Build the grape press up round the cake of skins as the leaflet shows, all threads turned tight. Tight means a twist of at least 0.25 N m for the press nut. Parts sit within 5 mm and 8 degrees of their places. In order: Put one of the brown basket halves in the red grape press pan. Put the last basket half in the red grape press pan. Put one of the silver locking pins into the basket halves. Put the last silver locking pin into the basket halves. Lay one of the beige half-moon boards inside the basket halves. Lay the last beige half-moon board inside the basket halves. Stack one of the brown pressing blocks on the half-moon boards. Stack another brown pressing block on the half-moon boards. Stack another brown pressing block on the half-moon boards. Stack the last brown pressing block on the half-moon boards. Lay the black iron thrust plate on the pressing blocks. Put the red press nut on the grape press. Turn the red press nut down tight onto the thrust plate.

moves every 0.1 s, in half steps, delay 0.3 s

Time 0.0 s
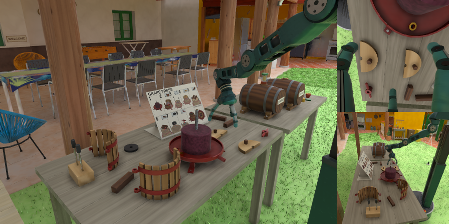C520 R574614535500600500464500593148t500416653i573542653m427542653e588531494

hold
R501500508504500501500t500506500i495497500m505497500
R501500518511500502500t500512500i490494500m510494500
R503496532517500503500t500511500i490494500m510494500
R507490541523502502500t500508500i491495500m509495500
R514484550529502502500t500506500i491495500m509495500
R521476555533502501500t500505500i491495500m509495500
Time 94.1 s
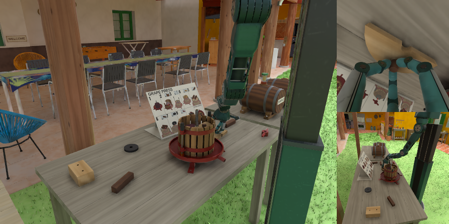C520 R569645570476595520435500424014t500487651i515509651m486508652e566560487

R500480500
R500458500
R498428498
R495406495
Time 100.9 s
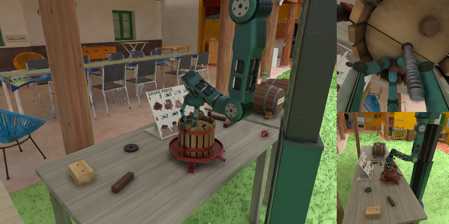C520 R524608520483598513430497428020t500484651i518510652m484509652e561569450

Rt500497501i499500501
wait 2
R500490500m499500500
R498478500
R498462500t500499500
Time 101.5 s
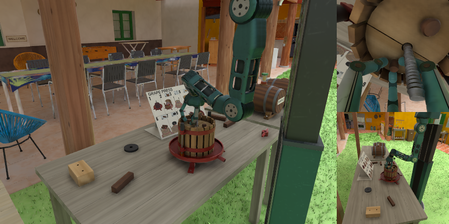C520 R524608520483598513430497428027t500479652i519511652m481511652e561569450

R495454497500504500500
R483452484498516498500
R464456477496526501500t500496500i503502500m497502500
R432468491503528508500t500491500i508505500m492505500
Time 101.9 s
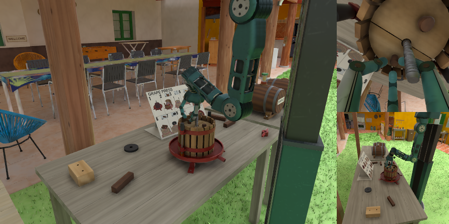C520 R523602520483598513430497428028t500478652i519511652m481511652e560569451

R406480509513526516500t500487500i511507500m489506500
R389492516518526522500
R386498512514526526500
R389504501509524531500
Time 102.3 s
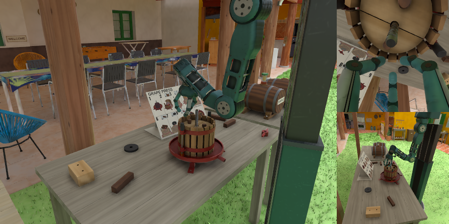C520 R516595517483597516421496439035t500474652i522513652m478513652e554568456

R396508494503522534500
R403510487497524535500
R412510483491524534500
R422510478487524532500
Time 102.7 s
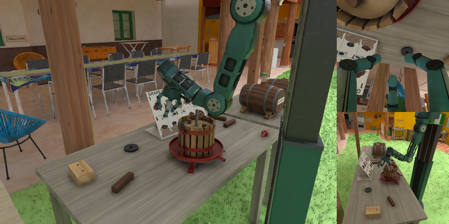C520 R491594520469590531412485455055t500464652i531518652m470518652e545566461

R430510477487524530500
R437510473484526527500
R443510471482526525500
R449510470477526524500
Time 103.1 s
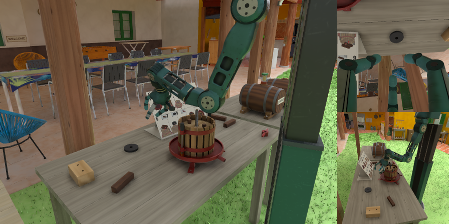C520 R473596516455583532411463472055t500464652i531518652m469518652e538564462

R453510469477528522500
R458510466477528518500
R462512465476528516500
R466512465474528514500
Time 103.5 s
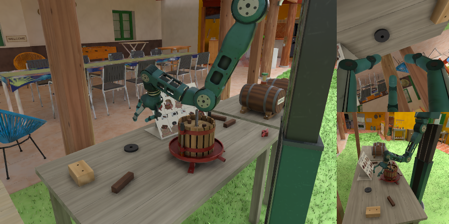C520 R461598510447579531416445495055t500464652i531518652m469518652e534562463

R470512464474528512500
R474512462473530508500
R478512461473530506500
R482512460472530502500
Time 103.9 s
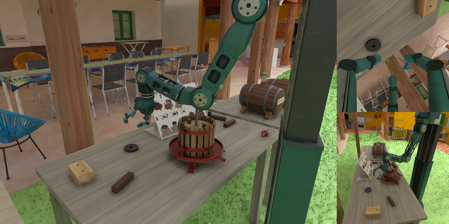C520 R453601503445578529424438522055t500464652i531518652m469518652e530561463

R483512458472530500500
R485512458471528496500
R489514457471528494500
R495514456472528492500
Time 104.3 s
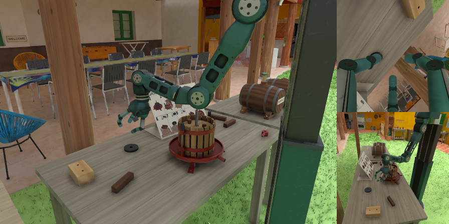C520 R449603495448581525434443549055t500464652i531518652m469518652e527560463

R497512454474528490500
R499512454473528486500
R501512453475528484500
R505512453477528481500
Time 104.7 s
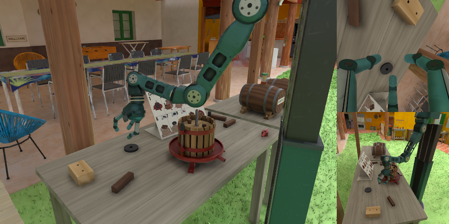C520 R447606487455587520443455569055t500464652i531518652m469518652e524558464

R508512450478526479500
R512512449478524475500
R515510451480524473500
R517508453483522470500
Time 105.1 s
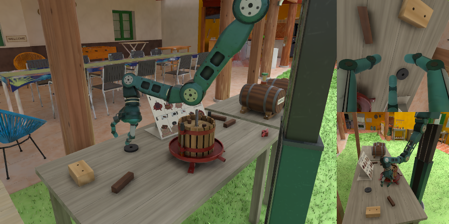C520 R448609477468594512455474586055t500464652i531518652m469518652e520556463

R517506451487522470500
R513506451489522469500
R505506453492524473500
R490508461495528483500
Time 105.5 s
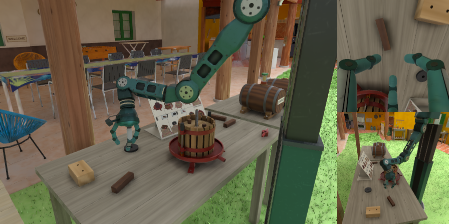C520 R452611465491600502469496595055t500464652i531518652m469518652e516553463

R475510468497530492500
R474508476497524496500
R479504483500516498500
R491502491500508500500
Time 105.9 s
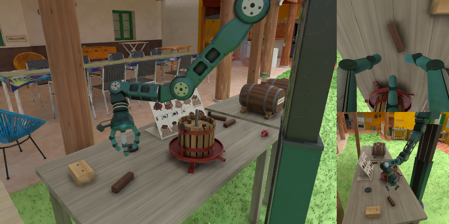C520 R452613456507600497488504599055t500464652i531518652m469518652e510550461

hold
hold
hold
hold
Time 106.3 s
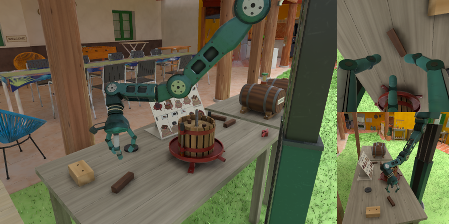C520 R448614453508600496498505600055t500464652i531518652m469518652e507548460

R500504500
R500516500e500516500
R500532500e500534500
R500546500e500546500
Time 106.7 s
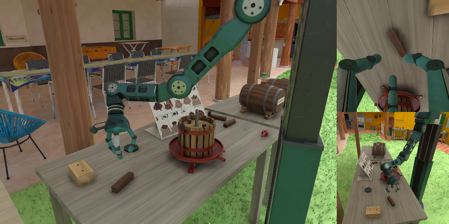C520 R449614453508600496498505600055t500464652i531518652m469518652e508548460

R498556500e498544500
R498554500e498544500
R500548500e500546500
R500542500e502546500
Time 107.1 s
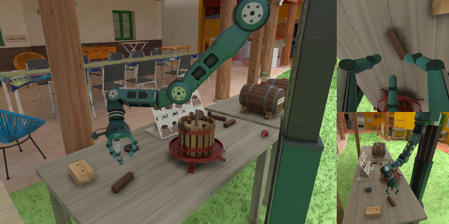C520 R449621453508600495498505600055t500464652i531518652m469518652e508553460

R500546500e502546500
R500544500e500546500
R500536500e502546500
R500520500e504536499
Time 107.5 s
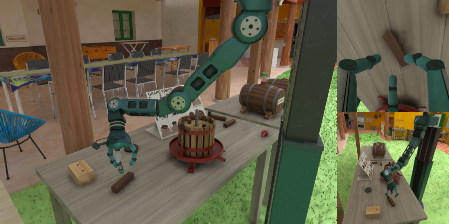C520 R448631453508600496498505600055t500464652i531518652m469518652e507562460

hold
hold
hold
hold
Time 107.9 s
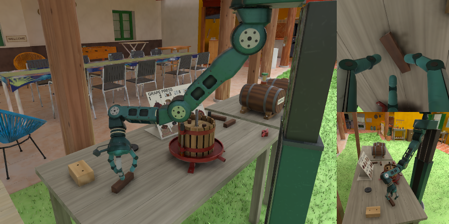C520 R448637453508600496498505600055t500464652i531518652m469518652e508571460

R500504500
R500514500
R500526502
R500536502
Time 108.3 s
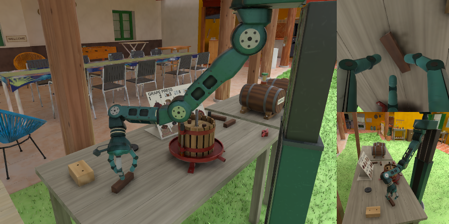C520 R448637453508600496498505600055t500464652i531518652m469518652e508572460

R500538502
R500536500
R498528500t500502500i498499500m502499500
R498518500t500504500i496498500m503498500
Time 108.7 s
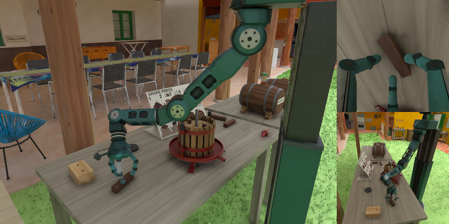C520 R449643453508600495498505600055t500464652i531518652m469518652e506571460

R500508500i496498500m503498500
Rt500504500i496498500m503498500
Rt500504500i496498500m503498500
Rt500504500i496498500m503498500
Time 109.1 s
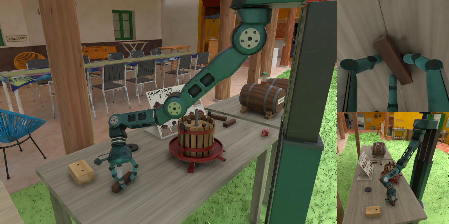C520 R448648453508600496498505600050t500467652i529516652m471516652e504568461

Rt500504500i496498500m503498500
Rt500504501i499500500m503498501
Rt500504500m504498500
Rt500505500m504498500
Rt500506500m505497500
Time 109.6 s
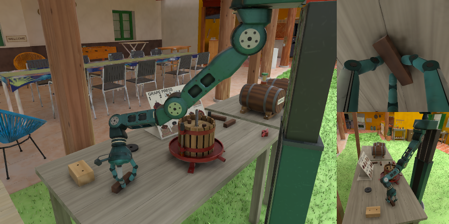C520 R448648453508600496498505600041t500472652i525514653m475514652e504568461

Rt500501500m505497500
Rm505497499
Rm506497499
Rm506497499
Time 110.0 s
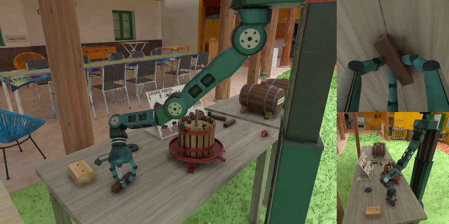C520 R448648453508600496498505600036t500476653i526515653m478513653e504568461

Rm506497499
Rt500502499m503499499
Rt500505498i493496497m506496496
Rt500505498i492495497m507496496
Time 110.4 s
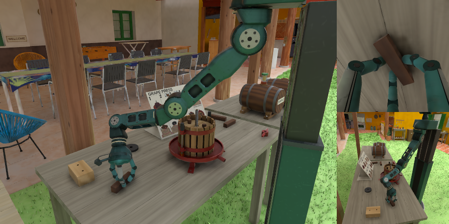C520 R448648453508600496498505600034t500476653i527515653m482511653e504568461

hold
hold
R500496500
R500486500e502488500
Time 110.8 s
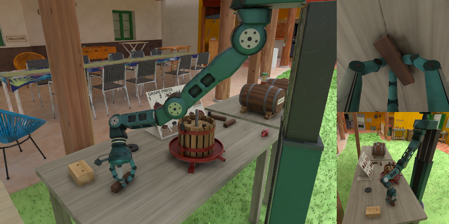C520 R448648453508600496498505600031t500479651i527515653m484509652e504568461

R500472500e502472500
R500456500e504464499
R502448500e508466497
R502450500e506464499
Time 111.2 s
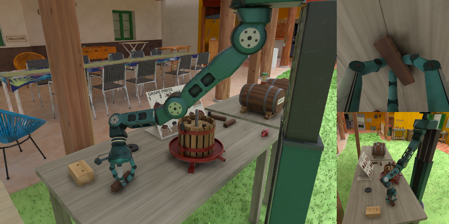C520 R448646453508600496498505600031t500479651i527515653m484509652e504568461

R500456500e502460500
R498462500e500458500
R498464500e500460500
R500462500e502462500
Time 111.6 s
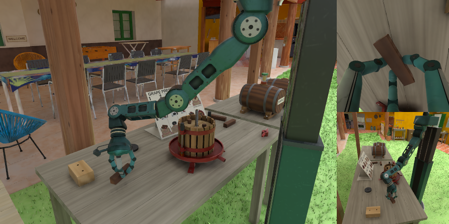C520 R449636453508600496498505600031t500479651i527515653m484509652e505561460

R500460500e502462500
R502462500e502462500
R500462500e502460500
R500462500e502460500
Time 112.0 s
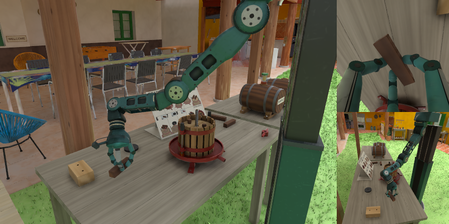C520 R448628453508600496498505600031t500479651i527515653m484509652e505553460

R500464500e500460500
R500472500e496456501
R500484500e494466501
Re498482500
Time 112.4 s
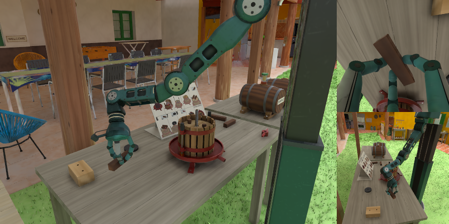C520 R448621453508600496498505600031t500479651i527515653m484509652e505545460

hold
hold
R515492508502506500500
R535484515502514502500
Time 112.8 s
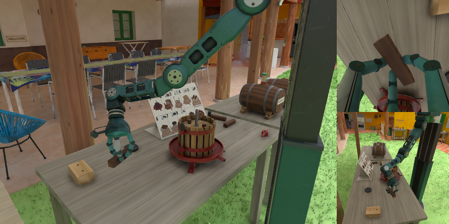C520 R448618453508600496498505600031t500479651i527515653m484509652e504538461

R560476523502520502500
R575468527500526502500
R590460532500532500500
R598456533502536500500
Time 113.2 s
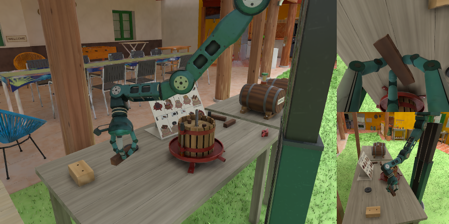C520 R453616455507600496504504600031t500479651i527515653m484509652e510544460

R603454534502538500500
R602454532502540500500
R600452533502540500500
R600450531502540500500
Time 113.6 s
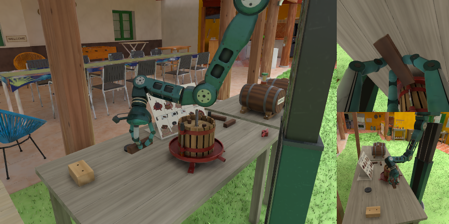C520 R471608461505600496526503596030t500479651i527515653m484509652e532556459

R592450530502542500500
R586452529500542500500
R571454527500540502500
R557456527501540504500
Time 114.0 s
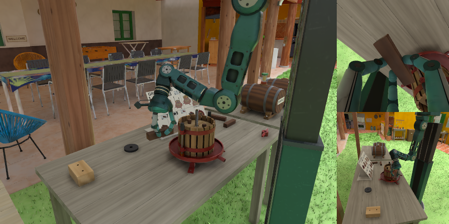C520 R489599467503600496549503587030t500479651i527515653m484509652e551561455

R545456527501540506500
R539454528501540508500
R535454531502540510500
R532454533502540510500
